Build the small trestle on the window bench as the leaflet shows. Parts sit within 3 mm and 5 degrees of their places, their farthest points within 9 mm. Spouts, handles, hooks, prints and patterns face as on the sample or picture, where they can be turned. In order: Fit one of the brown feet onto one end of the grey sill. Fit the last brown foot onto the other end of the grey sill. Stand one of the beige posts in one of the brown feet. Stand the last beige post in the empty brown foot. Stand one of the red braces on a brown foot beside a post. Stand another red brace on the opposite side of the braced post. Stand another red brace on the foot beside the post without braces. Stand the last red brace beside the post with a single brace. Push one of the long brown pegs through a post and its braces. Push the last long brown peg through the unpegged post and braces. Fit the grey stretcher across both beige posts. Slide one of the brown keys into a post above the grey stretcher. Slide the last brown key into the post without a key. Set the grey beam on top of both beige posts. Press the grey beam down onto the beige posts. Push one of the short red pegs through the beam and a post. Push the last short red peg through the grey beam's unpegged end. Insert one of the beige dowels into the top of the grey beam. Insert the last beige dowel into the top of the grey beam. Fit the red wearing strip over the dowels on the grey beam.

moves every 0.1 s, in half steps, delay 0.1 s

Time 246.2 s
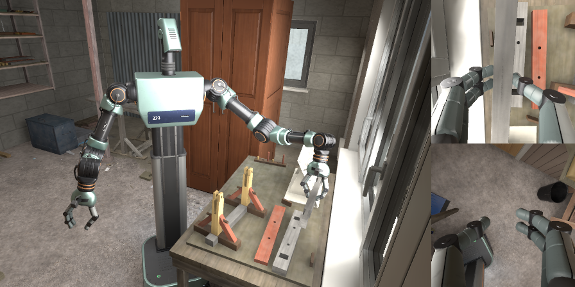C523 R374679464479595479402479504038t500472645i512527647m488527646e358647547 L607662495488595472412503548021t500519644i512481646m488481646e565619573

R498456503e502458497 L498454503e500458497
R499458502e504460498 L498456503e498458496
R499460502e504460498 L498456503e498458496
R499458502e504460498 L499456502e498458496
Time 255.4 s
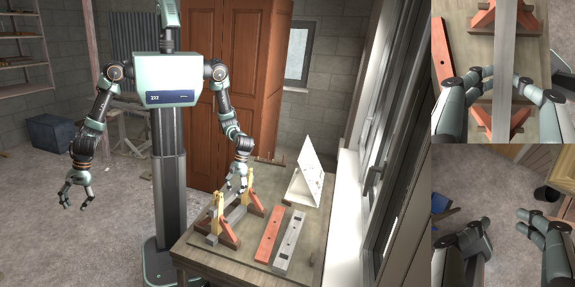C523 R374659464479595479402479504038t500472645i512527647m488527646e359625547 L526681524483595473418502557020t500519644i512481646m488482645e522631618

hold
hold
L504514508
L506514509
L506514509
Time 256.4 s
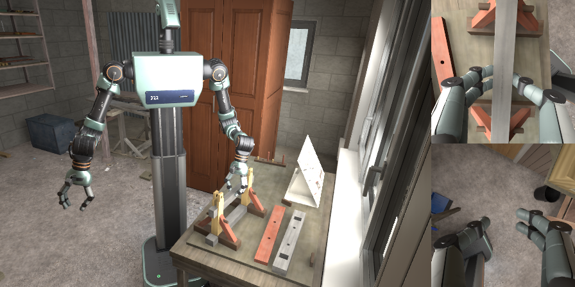C523 R373659463479595479402479504038t500472645i512527647m488527646e359625547 L527681525483594472417502556020t500519644i512481646m488481646e523631619

hold
hold
L502506507t500485494i500512496m500512496
L500500503500500500500t500501500i500501500m500501500
L500498500t500502500i500499500m500499500
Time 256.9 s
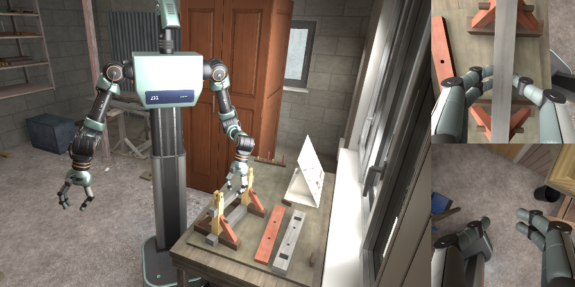C523 R373659463479595479402479504038t500472645i512527647m488527646e359625547 L527681525483595473417502556021t500519644i512481646m488481646e523631619

Lt500502500i500498500m500498500
Lt500502500i500496500m500496500
L500496503t500507500i500492500m500492500
L502478507t500508500
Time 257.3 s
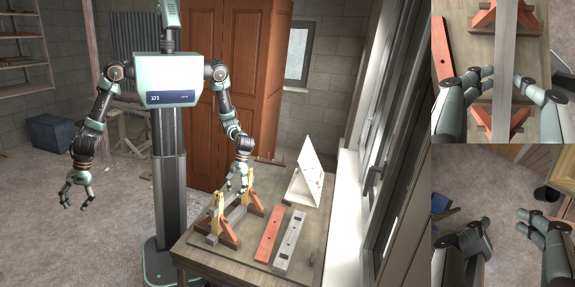C523 R374659464479595479402479504038t500472645i512527647m488527646e359625547 L527681525483594472417502556028t500523645i512478646m488478646e523631619

L508460513t500505500i500496500m500496500
L516450512501500498500t500510500i500490500m500490500
L526452505504500498500t500517500i500483500m500483500
L550458490509500494500t500517500i500483500m500483500
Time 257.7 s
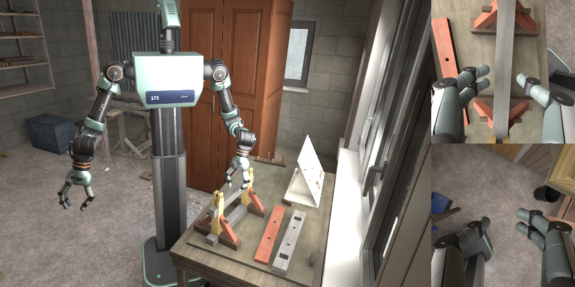C523 R374659464479595479402479504038t500472645i512527647m488527646e359625547 L529672526484595473417502556048t500533645i512468646m488468646e531628620

L574466478514500488500t500511500
L590480480519500484500
L600492493522500484500
L600506510519500484500
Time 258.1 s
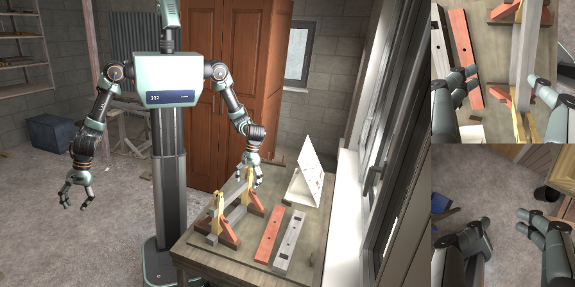C523 R374659463479595479402479504038t500472645i512527647m488527646e359625547 L546667523492598484417502556076t500547645i512454646m488454646e543624609

L596520525518500486500
L590534537518500486500
L583540545515500486500
L577546551512500487500
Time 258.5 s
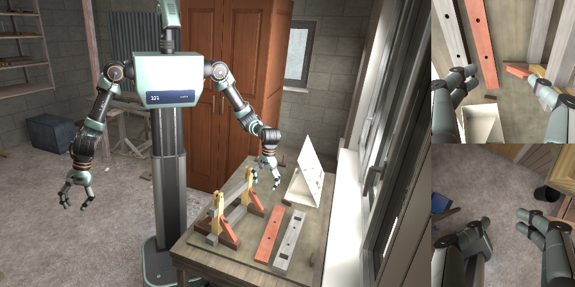C523 R374659464479595479402479504038t500472645i512527647m488527646e358625547 L567672529502600498418503557076t500547645i512454646m488454646e550620608

L573554555514500488500
L565556557513500490500
L564558558511500488500
L561560561510502490500
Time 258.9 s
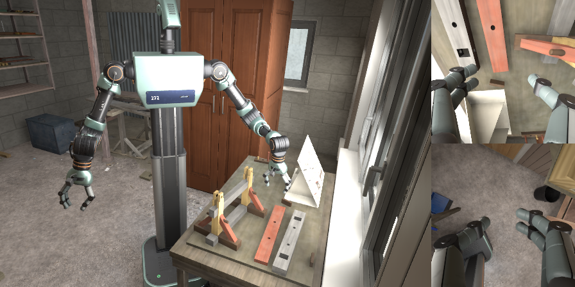C523 R374659463479595479402479504038t500472645i512527647m488527646e358625547 L583684541510599508418503557076t500547645i512454646m488454646e553617612

L557558563509502492500
L555558564509500492500
L547556558509500492500
L535546549508500493500
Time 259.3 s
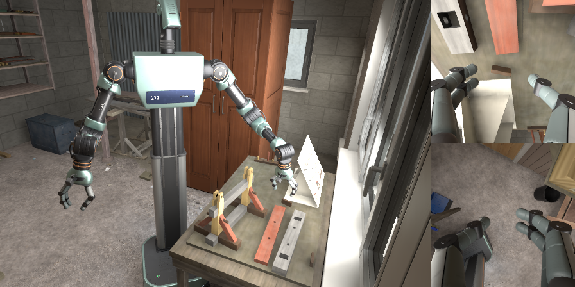C523 R374659464479595479402479504038t500472645i512527647m488527646e358625547 L596697554516598515419504558076t500547645i512454646m488454646e553617614

L525530534505500496500
L511514518502500497500
L501504506
L499498502
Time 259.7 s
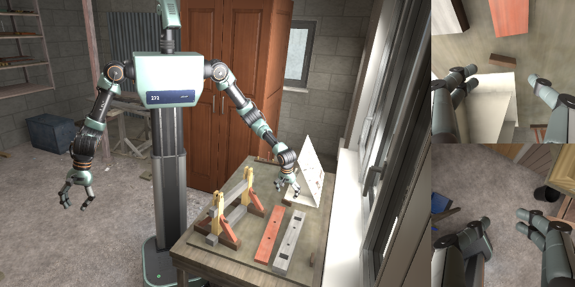C523 R374659464479595479402479504038t500472645i512527647m488527646e359625547 L600703560518597518419504558076t500547645i512454646m488454646e552617613

hold
hold
hold
L502514504
L505530506
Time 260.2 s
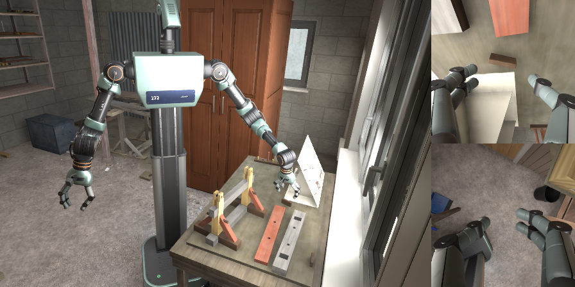C523 R374659464479595479402479504038t500472645i512527647m488527646e359625547 L601703560518597518419505558076t500547645i512454646m488454646e552618613

L506538509
L506536509
L506532509
L504528505t500495500i500505500m500505500
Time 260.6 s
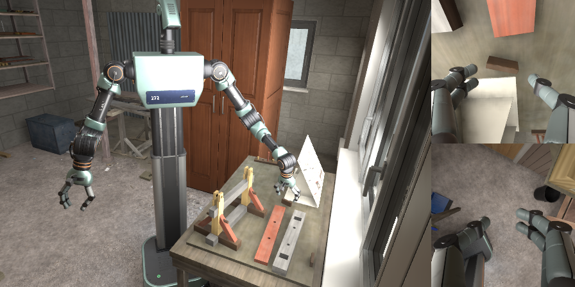C523 R374659464479595479402479504038t500472645i512527647m488527646e359625547 L602712562518597518419504558076t500547645i512454646m488454646e550620609

L504526505t500487500i500512500m500513500
L504522505i500512500
L501512506t500497500i500502500m500502500
Lt500498500i500502500m500502500
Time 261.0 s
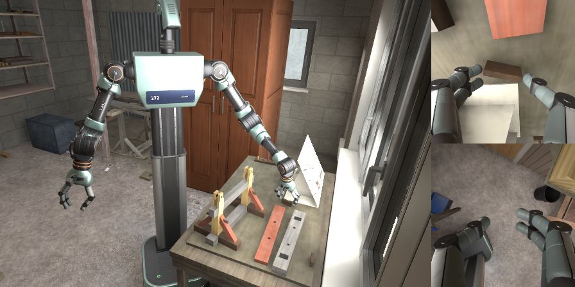C523 R374659464479595479402479504038t500472645i512527647m488527646e359625547 L603717563518597518419504558055t500536645i512464646m488465646e549621605

Lt500498500i500502500
Lt500494500i500505500m500505500
Lt500491499i500507499m500507499
Li500507499
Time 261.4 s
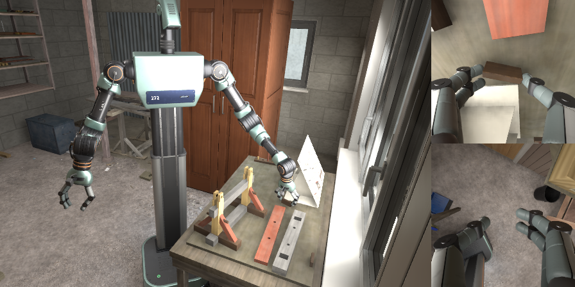C523 R374659464479595479402479504038t500472645i512527647m488527646e359625547 L603717563518597518419504558053t500535645i512464647m488467646e549621605

Lt500491499i500510499m500506500
Lt500493499
L499494502t500495499i500508499m500501500
L499480502t500497499i500507499m500498500
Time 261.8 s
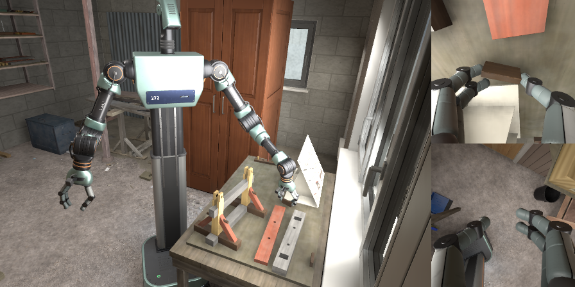C523 R374659464479595479402479504038t500472645i512527647m488527646e359625547 L603717563518597518419504558048t500533645i512463647m488473646e549621606

L499462502t500498499i500506499m500497500
L499448502t500498500m500497501
L497444498500502500500t500498500i500505500
L490440480499512502500t500496500i500506500m500499500
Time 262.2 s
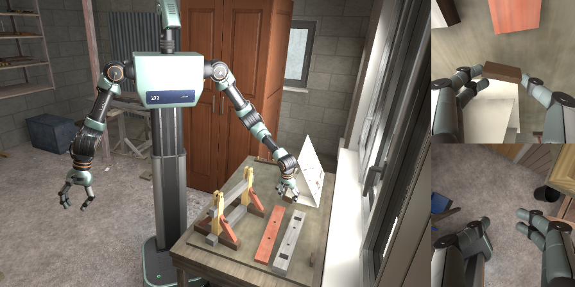C523 R374659464479595479402479504038t500472645i512527647m488527646e359625547 L603709563519597518419505558051t500535645i512464647m488470646e552618612

L483440462499522502500i500507499m500501499
L477436450500530503500
L472432444499532504500i500506499
L472428441498534503500t500496499m500499500
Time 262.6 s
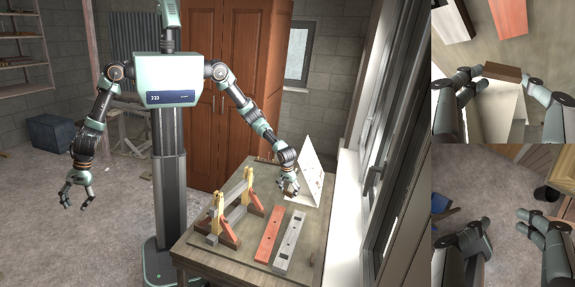C523 R374659464479595479402479504038t500472645i512527647m488527646e359625547 L599696554520597514430504572050t500535646i512464647m488471646e554616614

L473430442498534503500i500505500
L475430444498534503500t500497500
L473430442498534503500t500496499
L473430442499534504500i500507499
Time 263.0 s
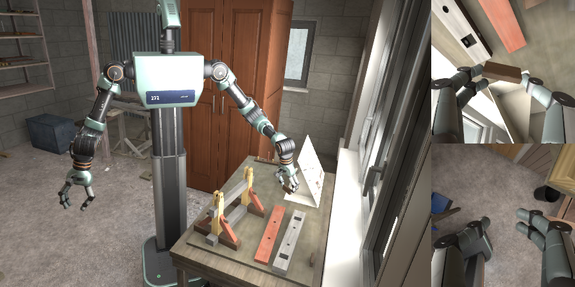C523 R374659464479595479402479504038t500472645i512527647m488527646e359625547 L594681541521598507451504587051t500535646i512464647m488470646e556615610

L472430441499536504500
L474434445499534502500
L474436448499532502500t500495499m500501500
L482450461499524502500t500494499i500507499
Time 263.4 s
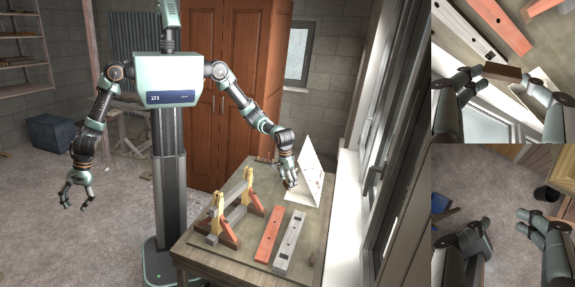C523 R374659463479595479402479504038t500472645i512527647m488527646e359625547 L588666528520598502475504597050t500534645i512464647m488470646e555616602

L488462473499516502500
L492482487499508502500
Lt500495499
Li500506499
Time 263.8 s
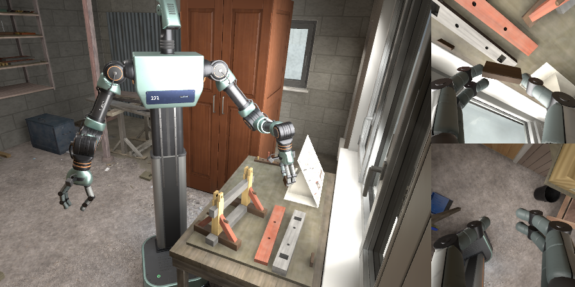C523 R374659463479595479402479504038t500472645i512527647m488527646e358625547 L586660522519598499485504599050t500534645i512464647m488471646e555616599

Lt500496500
Lm500499500 B499499501
Li500506499 B495494505
B487483513
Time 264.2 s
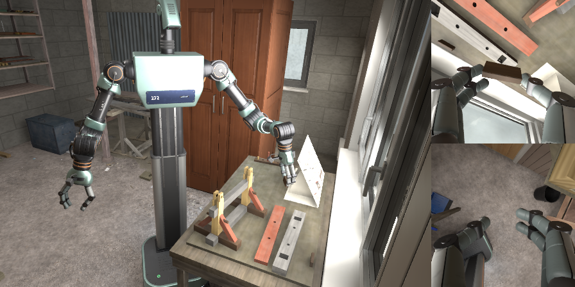C523 R374659463478595479402479504038t500472645i512527647m488527646e358625547 L586661523518598499485504599050t500534646i512464647m488470646e554616600

Lt500497499i500505499 B477470521
B470461528
B466455532
Lt500495499i500507499m500501500 B466454532
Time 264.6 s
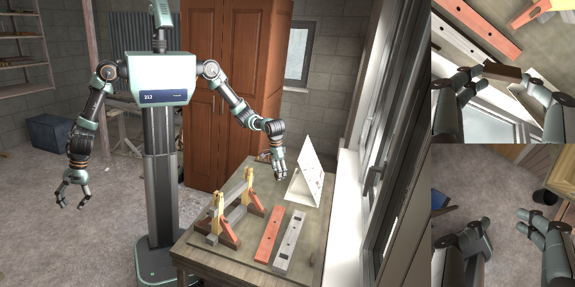C523 R367659466480595477402479496038t500472645i512527647m488527646e343625548 L573660542519598500477504597051t500535645i512464647m488470646e536616617

Lt500493499i500508499m500502500 B469458530
Li500509499m500503500 B474466525
Lm500502500 B482477518
Lt500496499i500507499m500499500 B491488509
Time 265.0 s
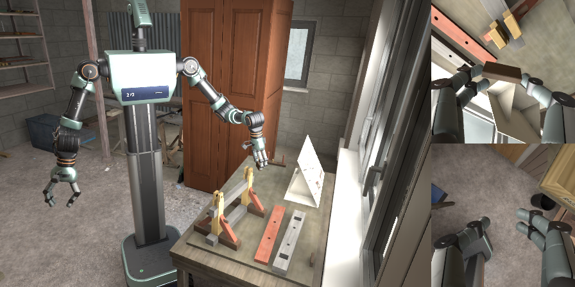C523 R358659467483595475403479489038t500472645i512527647m488527646e331625547 L558659559519598502470504595049t500534645i512464647m488472646e516616629

Lt500497500i500506500
Lt500498500i500505500m500497501
hold
Li500505499
